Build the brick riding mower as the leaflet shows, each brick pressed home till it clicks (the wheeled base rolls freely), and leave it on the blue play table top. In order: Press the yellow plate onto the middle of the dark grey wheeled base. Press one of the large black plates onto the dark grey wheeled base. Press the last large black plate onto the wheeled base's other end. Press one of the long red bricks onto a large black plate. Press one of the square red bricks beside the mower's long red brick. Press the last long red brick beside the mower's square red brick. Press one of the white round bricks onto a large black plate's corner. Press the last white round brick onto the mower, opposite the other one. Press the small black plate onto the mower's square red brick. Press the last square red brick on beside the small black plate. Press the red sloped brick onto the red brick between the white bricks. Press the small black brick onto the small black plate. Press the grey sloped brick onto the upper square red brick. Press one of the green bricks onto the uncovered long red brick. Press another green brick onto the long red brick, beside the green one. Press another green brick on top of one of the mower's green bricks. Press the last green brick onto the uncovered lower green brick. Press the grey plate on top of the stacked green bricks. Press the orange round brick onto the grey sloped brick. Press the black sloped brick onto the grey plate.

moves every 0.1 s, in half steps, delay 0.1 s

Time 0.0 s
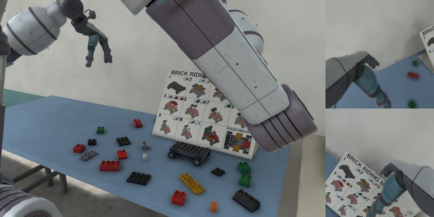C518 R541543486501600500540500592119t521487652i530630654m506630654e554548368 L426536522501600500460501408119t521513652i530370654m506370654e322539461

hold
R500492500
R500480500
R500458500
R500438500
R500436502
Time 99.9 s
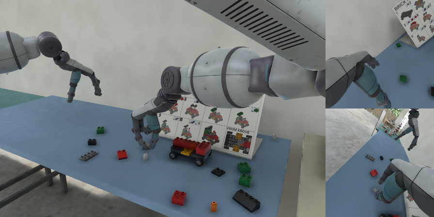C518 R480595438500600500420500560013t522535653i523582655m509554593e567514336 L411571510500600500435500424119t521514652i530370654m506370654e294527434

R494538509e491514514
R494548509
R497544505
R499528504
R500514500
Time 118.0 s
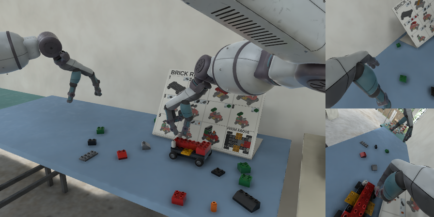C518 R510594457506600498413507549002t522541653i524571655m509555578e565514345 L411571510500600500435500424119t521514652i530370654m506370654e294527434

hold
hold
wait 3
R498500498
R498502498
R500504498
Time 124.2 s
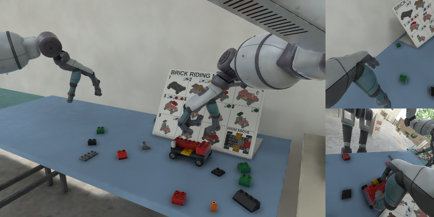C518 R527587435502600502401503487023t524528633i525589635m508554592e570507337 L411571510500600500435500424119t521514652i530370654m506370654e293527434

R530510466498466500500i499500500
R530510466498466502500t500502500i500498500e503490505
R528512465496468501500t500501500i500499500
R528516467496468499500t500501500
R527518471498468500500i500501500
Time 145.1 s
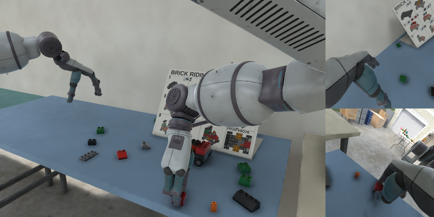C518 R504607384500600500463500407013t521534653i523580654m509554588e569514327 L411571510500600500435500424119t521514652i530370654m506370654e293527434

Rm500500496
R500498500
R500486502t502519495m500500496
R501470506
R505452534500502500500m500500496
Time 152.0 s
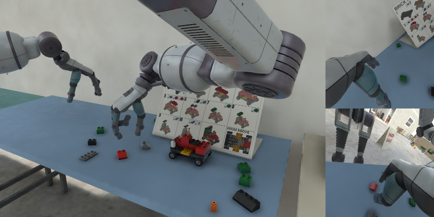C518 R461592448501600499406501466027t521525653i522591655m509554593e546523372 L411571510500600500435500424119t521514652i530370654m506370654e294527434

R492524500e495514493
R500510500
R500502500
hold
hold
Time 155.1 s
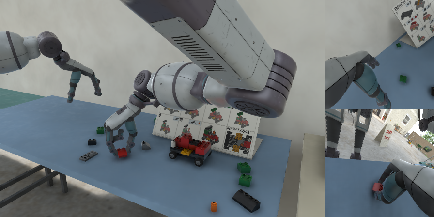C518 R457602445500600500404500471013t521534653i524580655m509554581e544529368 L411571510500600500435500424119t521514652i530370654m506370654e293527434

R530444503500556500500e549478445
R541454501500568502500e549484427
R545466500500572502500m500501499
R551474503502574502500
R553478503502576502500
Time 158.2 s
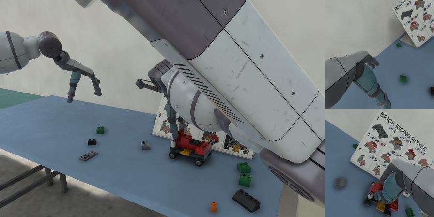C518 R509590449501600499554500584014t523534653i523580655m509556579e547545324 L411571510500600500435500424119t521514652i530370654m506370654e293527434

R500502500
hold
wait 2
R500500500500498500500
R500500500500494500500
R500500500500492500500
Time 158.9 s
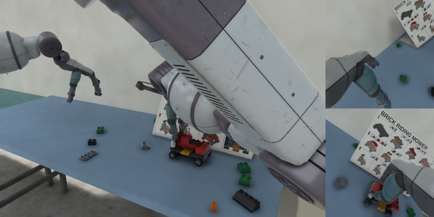C518 R509591449501600499553500585014t523534653i523580655m509556579e547545324 L411571510500600500435500424119t521514652i530370654m506370654e293527434

R502500500500492500500
Rt501519495
hold
hold
hold
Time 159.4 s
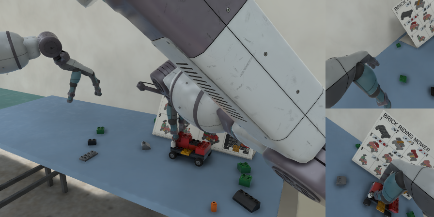C518 R509591449501600499549500587014t523534653i523580655m509556579e548544323 L411571510500600500435500424119t521514652i530370654m506370654e293527434

hold
R502500498t502523493i504479493
Ri504478493
R502502498
R500504500t502523493
R500506500
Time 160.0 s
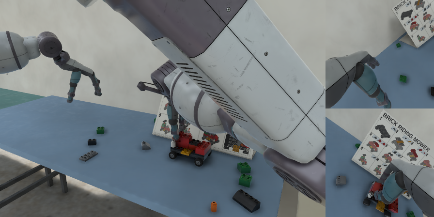C518 R510591449501600499549500587014t522534653i524580655m509556579e548544323 L411571510500600500435500424119t521514652i530370654m506370654e293527434

R500506500
R500508500
R500512498
R498516498e500498498
R500520498
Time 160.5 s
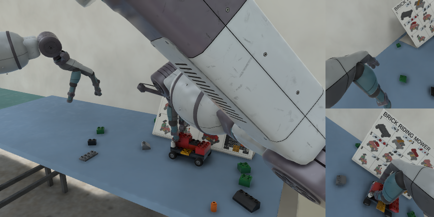C518 R510592449501600500550500587013t522535653i524580655m509556579e548544323 L411571510500600500435500424119t521514652i530370654m506370654e294527434

R500522498
R498520498
Rt501522494i503476492
hold
hold
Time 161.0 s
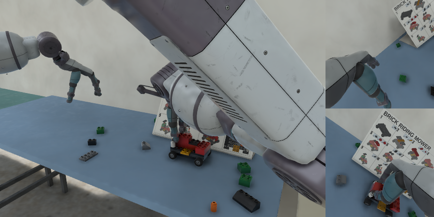C518 R510593449501600500550499587013t522535653i523580655m509556579e548544322 L410571510500600500435500424119t521514652i530370654m506370654e294527434

hold
R500514498
R500508498t501517496i503482495
R500504500t500506499i501494499
R502500500t500499500i500501500
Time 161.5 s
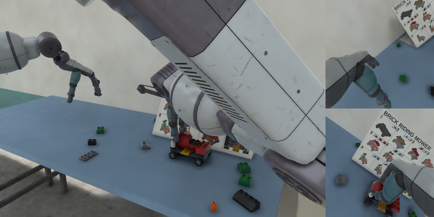C518 R510593449501600500550500587014t522534653i523580655m509556579e548544323 L411571510500600500435500424119t521514652i530370654m506370654e293527434

R500500500
R500500500
Rt500500499i500501500
Rt500498500i500502500
hold
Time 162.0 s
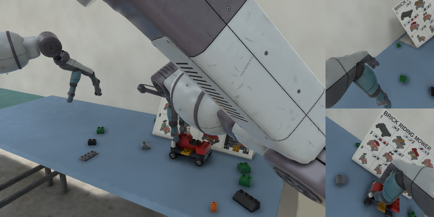C518 R510593449501600499549500587018t522531653i523583655m509556579e548544323 L411571510500600500435500424119t521514652i530370654m506370654e293527434

Rt500498500
R500498500t500499500i499502500m500499503
R498484502500498500500t500501500m500499507
R487468503500492500500t500499501i500502500m500500507
R454466514500472500500t500496501i500505500m500500508
R418474527500450500500m500499506e512482539
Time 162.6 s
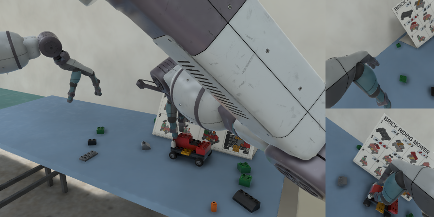C518 R506587450501600500541500591022t522529653i523587655m509555587e549543325 L411571510500600500435500424119t521514652i530370654m506370654e294527434

R398488535500432500500m500499505
R396500536500424502500i499501500m499500503
R394508536500420502500t500499500
R394510536500420502500
R391510537499420504500m500500501
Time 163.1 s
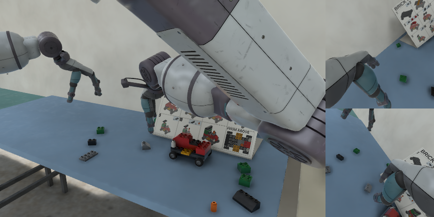C518 R477587460503600500473501596026t522526654i522590655m508554592e550537342 L411571510500600500435500424119t521514652i530370654m506370654e294527434

R391510537499420504500
R393510538499420504500
R393510538499420504500
R393510538499422504500
R393510538499422504500
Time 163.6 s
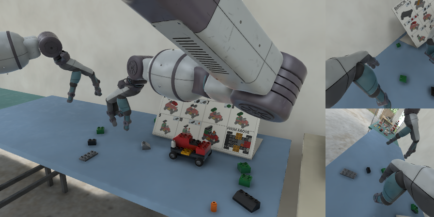C518 R448590469501600501415501552026t522526654i522590655m508554593e542529371 L411571510500600500435500424119t521514652i530370654m506370654e294527434

R394514536500426502500
R400516533500434502500
R429522523498456500500
R462522514498478500500e457500538
R487514503e482500515
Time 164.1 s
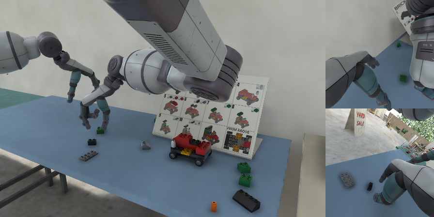C518 R427595477500600500400500505026t522526654i522590655m508554593e522528393 L410571510500600500435500424119t521514652i530370654m506370654e294527434

R496504499e496500501
hold
hold
R500502500
hold
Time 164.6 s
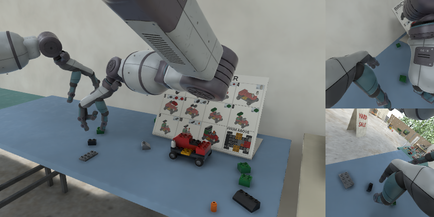C518 R426595477500600500400500504026t522526654i522590655m508554593e522528394 L411571510500600500435500424119t521514652i530370654m506370654e294527434

hold
hold
R497510493500498500500
R491520486500494500500
R487538477500488500500
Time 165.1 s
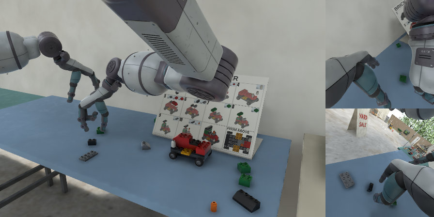C518 R426598475500600500400500502026t522526654i522590655m508554593e521529393 L411571510500600500435500424119t521514652i530370654m506370654e293527434

R487548475502486500500
R492546482500490500500
R495532493
R500514500
hold
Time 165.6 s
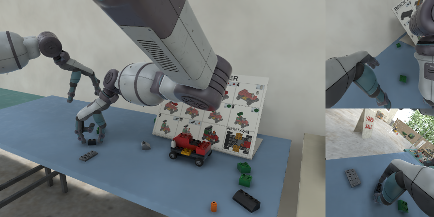C518 R424607472500600500400500495026t522526654i522590655m508554593e518534392 L411571510500600500435500424119t521514652i530370654m506370654e294527434

hold
Rt500505500i501495500
Rt500508500i501492500
Rt499511500i501489500
Rt500507500i501494500
Rt500500499i500498499
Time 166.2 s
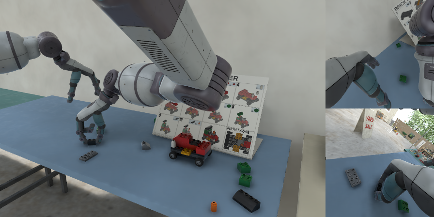C518 R424607472500600500400500495014t521534654i523583656m508554593e518533392 L411571510500600500435500424119t521514652i530370654m506370654e293527434

Rt501506498i501492498m500500499
Rt501513496i502486496m500499496
Rt502519495i503482495
Rm500500496
Rm500500496
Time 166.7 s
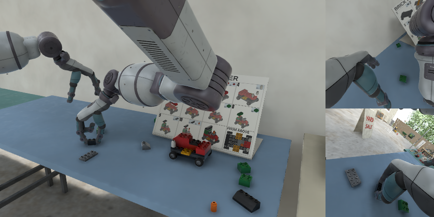C518 R424607472500600500400500495012t521535653i524581655m508554589e518533392 L411571510500600500435500424119t521514652i530370654m506370654e293527434

Rm500500496
Rm500500496
hold
R500492500m500500496
R500474500
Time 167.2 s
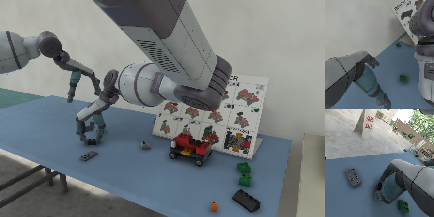C518 R424606471500600500400500495012t521535653i524581655m509554583e518533392 L411571510500600500435500424119t521514652i530370654m506370654e293527434

R513450497500510500500m500500497e534478495
R537424490500524500500m500501498e567468476
R570422479500544500500
R601440467500564502500m500502498
R622464459500574502500
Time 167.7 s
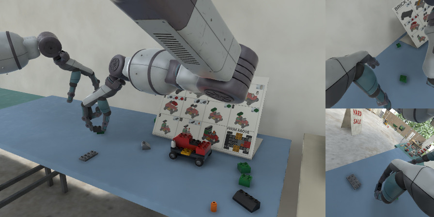C518 R438590467501600500404501527013t521535653i524581655m509555579e537527380 L411571510500600500435500424119t521514652i530370654m506370654e293527434

R628478457500578502500
R630482459500580502500
R628484459500580502500
R628484459500578500500
R630486457500578498500
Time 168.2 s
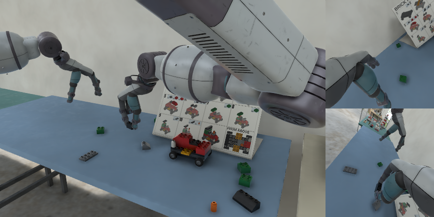C518 R472584456499600499447500585014t521535653i524581655m509556578e556528345 L411571510500600500435500424119t521514652i530370654m506370654e293527434

R630486457500580498500
R630486459500580498500e516504401
R630486459498580498500e510498416
R630488459498580498500e506500428
R624502460498574498500e499506438
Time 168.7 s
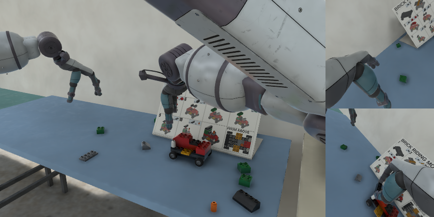C518 R507579445499600500519500598014t521535653i524581655m508556578e560529319 L411571510500600500435500424119t521514652i530370654m506370654e293527434

R613526463498566498500t503517495i502483495e494512452
R584540473499550496500e490516471
R539544488499528496500e486520489
R509536496498512498500e487516501
Re493508503
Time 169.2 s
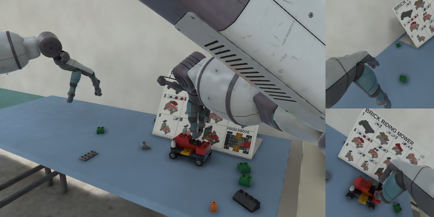C518 R525587439499600501554500584013t522535653i523581655m509556578e558532311 L411571510500600500435500424119t521514652i530370654m506370654e293527434

R498508500498500498500
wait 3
R500500500
hold
hold
R500502500500498498500
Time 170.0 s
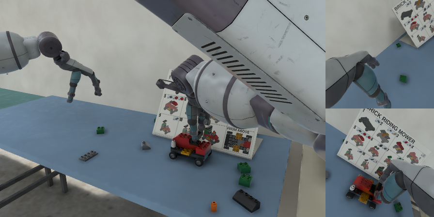C518 R525588439500600500554500584013t522535653i523581655m509556578e558533311 L411571510500600500435500424119t521514652i530370654m506370654e293527434

R500502500500496498500
R498506500500496498500
R498508500
R498508500500498500500
hold
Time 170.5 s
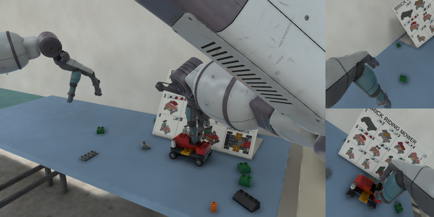C518 R524589439501600500552499585013t522535653i523581655m509556578e558533311 L411571510500600500435500424119t521514652i530370654m506370654e293527434

hold
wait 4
R500502500
R500504500
R500506502
R500506500
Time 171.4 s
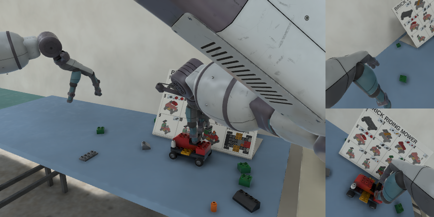C518 R524590440501600500552499586013t522535653i523581655m509556578e558533311 L411571510500600500435500424119t521514652i530370654m506370654e293527434

R500508500
R500510498500500498500
R500512498
R498512498
Rt501516496
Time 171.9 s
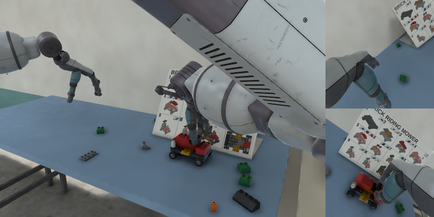C518 R525591440502600501552498586013t523535653i523581655m509556578e557534311 L411571510500600500435500424119t521514652i530370654m506370654e293527434

hold
hold
hold
R500504500t501512497i502487496
Rt500504499i500495499
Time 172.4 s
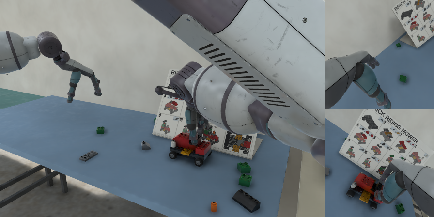C518 R524591440502600501552498586014t522535653i523581655m509556578e557534311 L411571510500600500435500424119t521514652i530370654m506370654e293527434

R500502500t500499500i500501500
hold
Ri500501500
Rt500499500
Rt500498500i500501500
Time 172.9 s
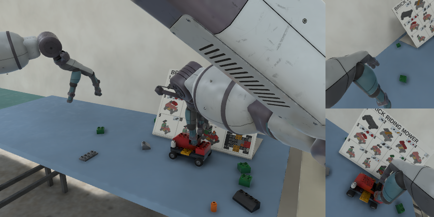C518 R524591440502600500552498586017t522533653i523583655m509556578e557534311 L411571510500600500435500424119t521514652i530370654m506370654e293527434

Ri500501500
Ri500501500
R500496500m500500502
R500482500i500501500m500499507
R495468503500498500500t500498500i500502500m500498509
R466458517500486502500t499494501i499506500m500498509
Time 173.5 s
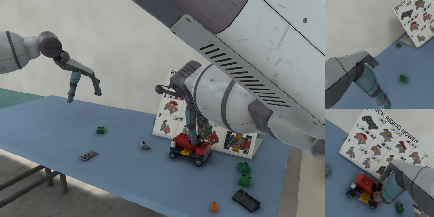C518 R524589440502600501552498586018t522531653i523585655m509555583e558533311 L411571510500600500435500424119t521514652i530370654m506370654e293527434

R431456534500474502500e502494546
R401478548500462500500m500499504e494504564
R385504557500452500500m500500503e486514573
R381524556498448502500e479520577
R385524557499448504500m500501502e476516579
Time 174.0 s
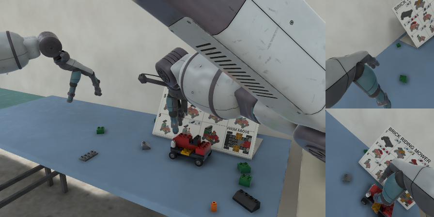C518 R501584450502600500522499598026t521526654i522591655m509553592e555535328 L411571510500600500435500424119t521514652i530370654m506370654e293527434

R392532552499452504500e473512574
R406540545500458502500e472512563
R441540528502474502500e479512538
R475538511502488502500e488512510
R494522501
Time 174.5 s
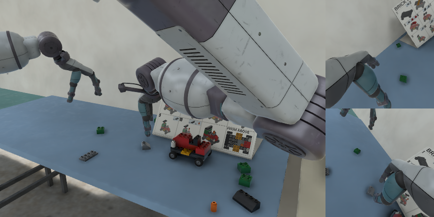C518 R479593462501600499487501599027t521525654i522591655m509554593e549539342 L411571510500600500435500424119t521514652i530370654m506370654e294527434

R500506500
hold
hold
R500500500
hold
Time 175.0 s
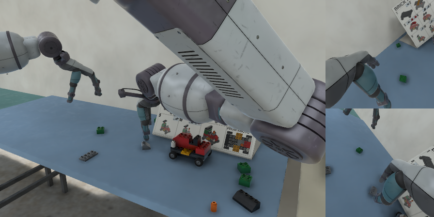C518 R478595462500600500486500599027t521525654i522591655m509554593e549539342 L411571510500600500435500424119t521514652i530370654m506370654e293527434

hold
R500510500
R500522502
R497540503
R497550503
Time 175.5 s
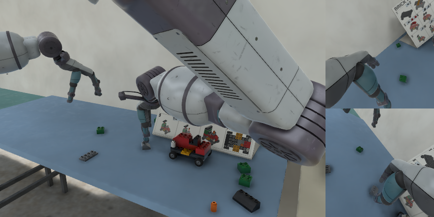C518 R478600462500600500486500599027t521525654i522591655m509554593e547541342 L411571510500600500435500424119t521514652i530370654m506370654e293527434

R500544500
R500526500
R500512500
hold
R500500500
